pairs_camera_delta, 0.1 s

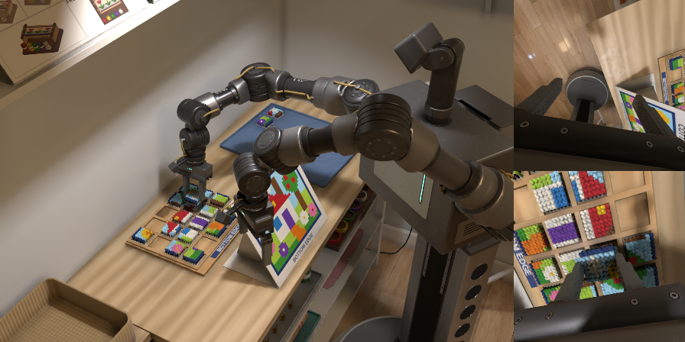R -204 77 1949, -5 87 49, -86 -29 42, 49. L -5 171 1399, 3 79 61, -45 -54 71, 110. Base. Camera 1330, -3 -79 -61

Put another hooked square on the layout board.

R: position x=-36 y=+39 z=-45 rotation rx=+0.3 ry=-0.6 rz=+0.0 grip=-10 | L: position x=+0 y=+0 z=+0 rotation rx=+0.1 ry=+0.0 rz=+0.0 | base forward=+0 left=+0 turn_left=+0.0
